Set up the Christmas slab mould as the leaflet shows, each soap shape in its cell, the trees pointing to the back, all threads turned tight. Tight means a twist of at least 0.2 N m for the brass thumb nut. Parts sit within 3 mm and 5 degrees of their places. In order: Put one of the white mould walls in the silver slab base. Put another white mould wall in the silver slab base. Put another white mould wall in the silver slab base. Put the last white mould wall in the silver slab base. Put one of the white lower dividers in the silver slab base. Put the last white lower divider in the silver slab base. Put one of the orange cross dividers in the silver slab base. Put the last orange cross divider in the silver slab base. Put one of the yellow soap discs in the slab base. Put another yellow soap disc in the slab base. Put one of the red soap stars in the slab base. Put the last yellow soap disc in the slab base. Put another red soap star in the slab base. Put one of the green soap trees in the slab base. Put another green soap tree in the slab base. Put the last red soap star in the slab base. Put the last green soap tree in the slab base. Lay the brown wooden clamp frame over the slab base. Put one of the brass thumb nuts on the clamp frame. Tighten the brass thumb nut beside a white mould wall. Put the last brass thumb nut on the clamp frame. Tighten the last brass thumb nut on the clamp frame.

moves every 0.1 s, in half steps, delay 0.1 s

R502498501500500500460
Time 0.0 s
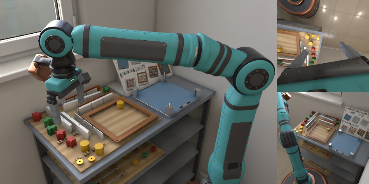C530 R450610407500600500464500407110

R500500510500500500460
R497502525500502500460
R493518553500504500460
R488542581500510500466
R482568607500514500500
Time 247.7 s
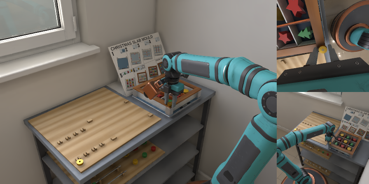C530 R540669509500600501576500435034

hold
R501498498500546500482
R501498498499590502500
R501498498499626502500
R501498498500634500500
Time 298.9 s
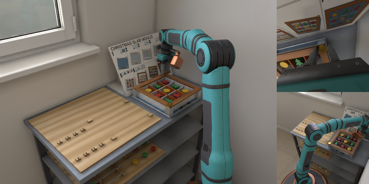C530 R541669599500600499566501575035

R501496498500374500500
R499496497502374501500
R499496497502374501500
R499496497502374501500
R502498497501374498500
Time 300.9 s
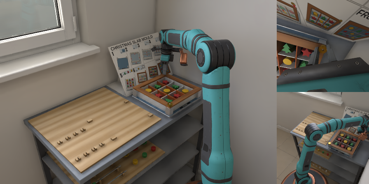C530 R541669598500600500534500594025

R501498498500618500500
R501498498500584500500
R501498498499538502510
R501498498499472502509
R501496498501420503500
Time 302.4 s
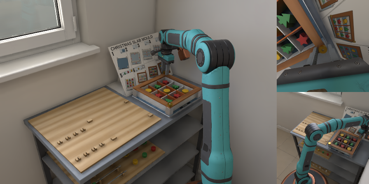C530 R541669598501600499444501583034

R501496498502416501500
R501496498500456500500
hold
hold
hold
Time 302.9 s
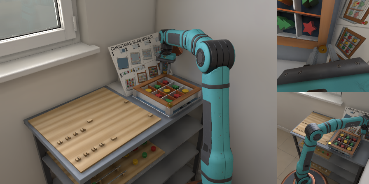C530 R541669599501600500408501540034

R502498497502542501482
R502498497502584501500
R502498497500618500500
R501498498500626500500
R499498497500626500500
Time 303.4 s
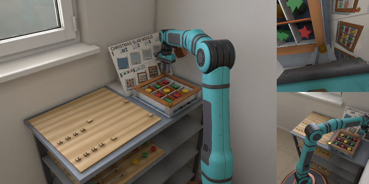C530 R541669599500600500429500571025

R499498497500626500500
R499498497498626499500
R501498498498626499500
R501498498500626500500
R501498498500626500500
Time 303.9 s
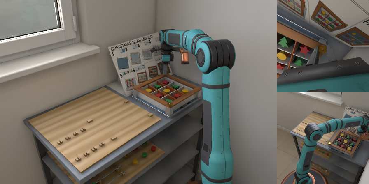C530 R541669598501600500515500599025

R501498498501626503500
R501498498499620502500
R501496498499584502500
R501496498500538500510
R501496498500472500509
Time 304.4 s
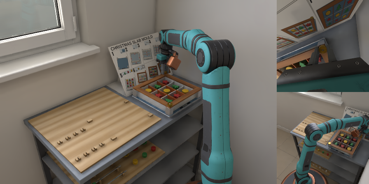C530 R541669598500600500586500551025

R501498498500420500500
R499498497500386500500
R501498498500374500500
R501496496500374500500
R502496497500374500500
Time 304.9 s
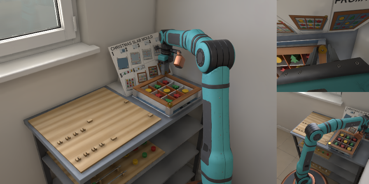C530 R541670599500600499551500586034

R501496498500374500500
R501496498502374501500
R501496498502374501500
R502496497502374501500
R502498497500374500500
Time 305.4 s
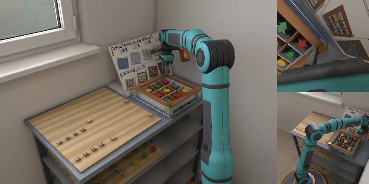C530 R541669599500600499460501592034

R501498498500380500500
R499498497500416500500
R499496497502464501482
R501496496502530501500
R501496498502580501500
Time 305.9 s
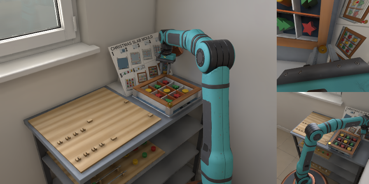C530 R541670599501600499409501541026

R501496498500614500500
R501496498500624500500
R501496498500628500500
R501496498500626500500
R501496498500626500500
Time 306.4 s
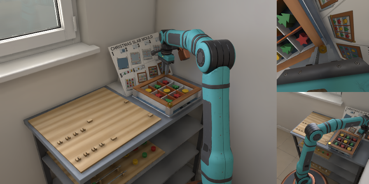C530 R541670599500600500460500592025

R501496498500626500500
R501496498500626500500
R501496498500626500500
R501496498500626500500
R501496498500620500500
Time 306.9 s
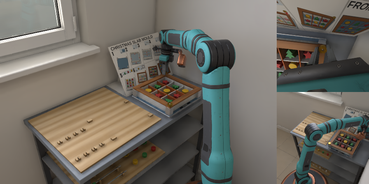C530 R541670598500600500550500586025

R501496498499586502500
hold
hold
hold
hold
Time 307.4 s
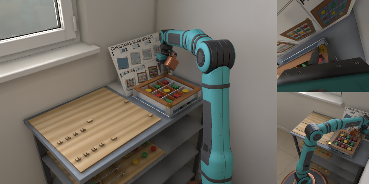C530 R541670598500600499589500546025

R501496498500458500510
R501496498500416500509
R501496498500382500500
R501498498500374500500
R501498498500374500500
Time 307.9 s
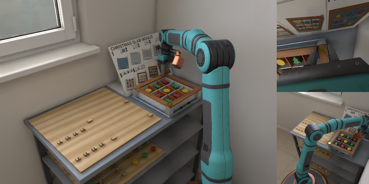C530 R541670598500600499559501581034

R501498498502374501500
R499496497502374501500
R499496497502374501500
R499496497501374498500
R501498498501374498500
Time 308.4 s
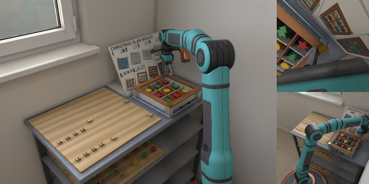C530 R541670599500600499469501595034

R502498497500374500500
R502496497502380501500
R502496497502416501500
R501496498502462501482
R501498498500530500500
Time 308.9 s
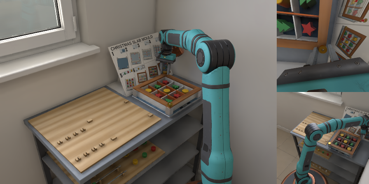C530 R541670598501600500409501542034

R501498498500580500500
R501498498500614500500
R501498498500626500500
R501498498500628500500
R501498498500626500500
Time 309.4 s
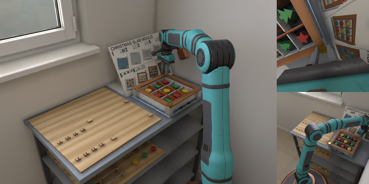C530 R541670598500600500452500588025

R501498498500626500500
R501498498500626500500
R501498498500626500500
R501498498500626500500
R501498498500626500500
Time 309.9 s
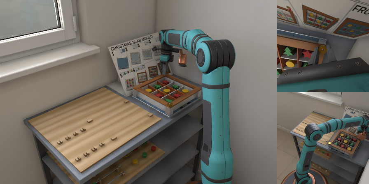C530 R541670598500600500542500591025

R501498498500620500500
R501498498500584500500
R501498498500538500510
R501498498500472500509
R501498498500420500500
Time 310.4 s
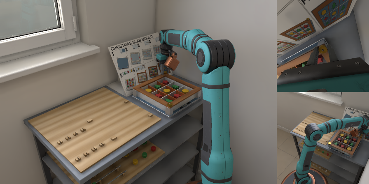C530 R541670598500600500588500548035

R501496498500386500500
R501496498500374500500
R501496498500374500500
R499496497500374500500
R501498496500374500500
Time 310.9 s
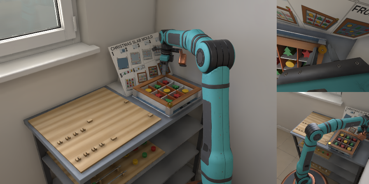C530 R541670599500600499525501597034

R501498496502374501500
R502498497502374501500
R501496498502374501500
R501496498500374500500
R501496498500380500500
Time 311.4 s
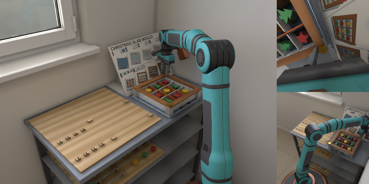C530 R541670599500600499436501577034

R501496498500416500500
R501496498502456501500
hold
hold
R502498497
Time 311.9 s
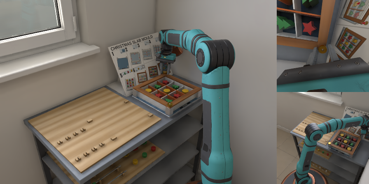C530 R541670599500600500408500540034

R502498497500508500482
R502498497500542500500
R501496498500582500500
R501496498500614500500
R501496498500624500500
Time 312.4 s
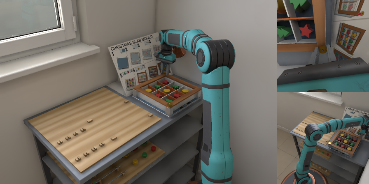C530 R541670599500600500423500564025

R501496498500626500500
R501496498500626500500
R501498498500626500500
R499498497498626499500
R499498497498626499500
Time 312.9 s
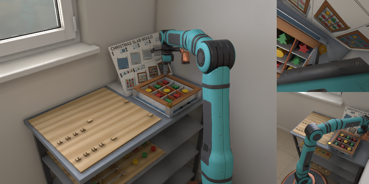C530 R541670598500600500506500600025

R501498498500626500500
R501498498500626500500
R501498498500620500500
R501498498499586502500
R501498498499538502510
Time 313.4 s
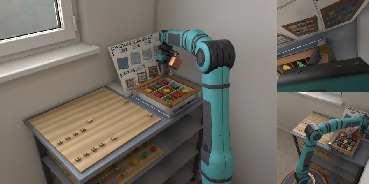C530 R541670598500600500583500556025

R501498498499472502509
R501498498500418500500
R501496498500386500500
R501496496502374501500
R501496496500372500500
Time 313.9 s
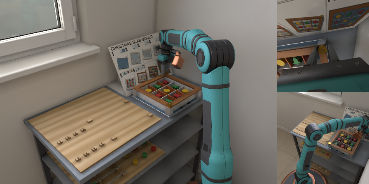C530 R541670599500600499559501581034

R499498497500372500500
R501498498501374498500
R501498498502374501500
R502496497502374501500
R502496497502374501500
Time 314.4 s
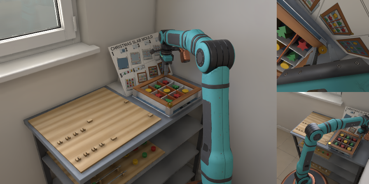C530 R541670599500600499469501595034

R501496498501374498500
R501498498500382500500
R501498498500416500500
R501498498502464501482
R501496498502528501500
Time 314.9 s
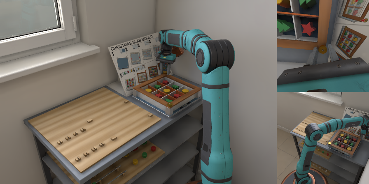C530 R541670599501600499409501542034

R501498498502580501500
R501498498500614500500
R501496498500626500500
R501496498500628500500
R499496497500626500500
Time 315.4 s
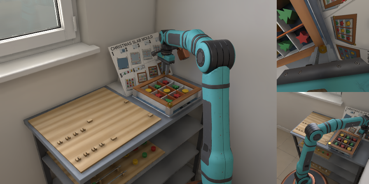C530 R541670599500600500452500588025

R499496497500626500500
R501496498500622500500
R501496498500598500500
R501496498500572500500
R501496498500550500500
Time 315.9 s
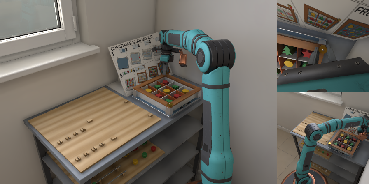C530 R541670598500600500535500594025

R501496498500544500500
R501496498500542500500
R501496498500546500500
R501496498500568500500
R501496498500588500500
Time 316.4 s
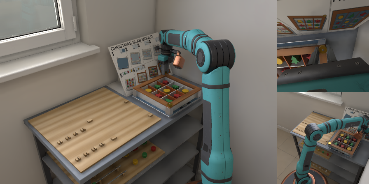C530 R541670598500600500565500576025

R501496498500576500500
hold
hold
hold
hold
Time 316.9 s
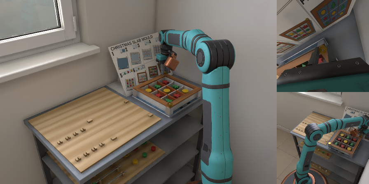C530 R541670598500600500589500546025

R501496498499458502510
R501496498499416502508
R501498498500382500500
R501498498502374501500
R499496497502374501500
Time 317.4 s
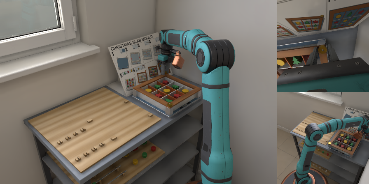C530 R541670599500600499558501581033

R501496498500374500500
R502496497500374500500
R502498497500374500500
R501498496502374501500
R499496497502374501500
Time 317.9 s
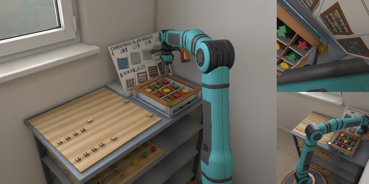C530 R541670599500600499469501595033

R499496497502374501500
R501496498502382501500
R501498498502416501500
R501498498503464499482
R501496498501528498500
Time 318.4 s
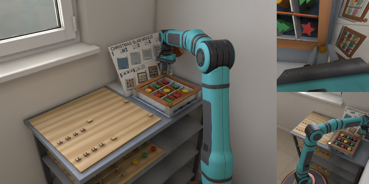C530 R541670599500600500409500542032

R501496498500580500500
R501496498500614500500
R501496498500626500500
R501496498500628500500
R501496498500628500500
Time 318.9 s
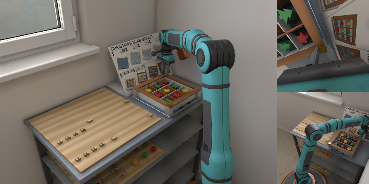C530 R541670598500600500452500588025

R501496498500626500500
R501496498500626500500
R501496498500626500500
R501496498500626500500
R501496498500626500500
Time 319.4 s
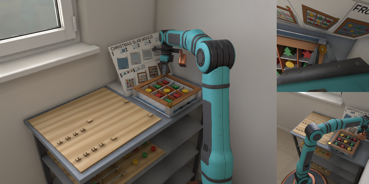C530 R541670598500600500542500591025

R501496498500620500500
R501496498500584500500
R501496498500538500510
R501496498500472500508
R501496498500420500500
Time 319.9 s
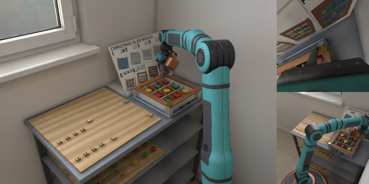C530 R541670598500600500588500548034

R501498498500386500500
R501498498500374500500
R501498498500374500500
R499496497500374500500
R501496496500374500500
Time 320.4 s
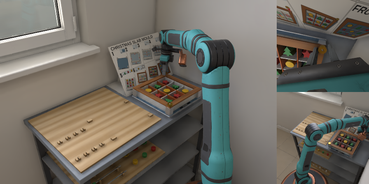C530 R541670599500600499525501597033

R501496496502374501500
R502496497502374501500
R501496498502374501500
R501496498500374500500
R501498498500380500500
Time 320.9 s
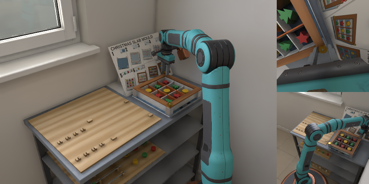C530 R541670599500600499436501577033

R501498498502416501500
R501498498502456501500
hold
hold
hold
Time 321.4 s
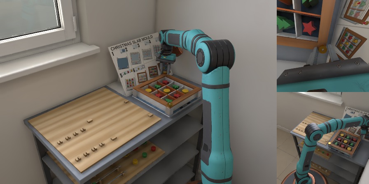C530 R541670599500600500408500540033

R502496497500542500483
R502496497500584500500
R502496497500618500500
R499496497501626498500
R499496497501626498500
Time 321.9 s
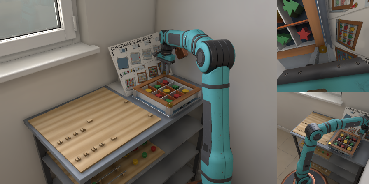C530 R541670599500600500436500577025

R499496497500626500500
R499496497500626500500
R501496498500626500500
R501496498500626500500
R501496498500626500500
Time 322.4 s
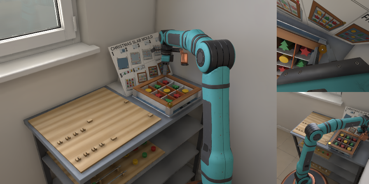C530 R541670598501600500524500597025

R501496498500626500500
R500496500502620501500
R500496500502586501500
R500496500502538501510
R500496500499472502509
